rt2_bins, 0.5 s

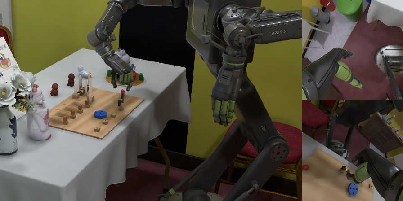R 344 -160 851, 0 -1 -100, -81 59 0, 25, tips 15 19 124, 15 75 125, 6 43 74, -10 40 66, -21 39 60. L 141 431 1029, -47 -32 -82, -68 -47 57, 96, tips 15 12 123, 21 -106 124, 4 -106 125, -13 -107 122, -28 -104 102. Base. Camera 721 1685 1635, -24 -88 -41, -97 24 6

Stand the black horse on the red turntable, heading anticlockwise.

0 129 133 121 127 129 130 188 128 128 128 128 128 128 128 128 128 128 128 128 128 128 128 128 128 128 128 128 128 0 128 128 128 128 128 128 128 128 128 128 128 128 128 128 128 128 128 128
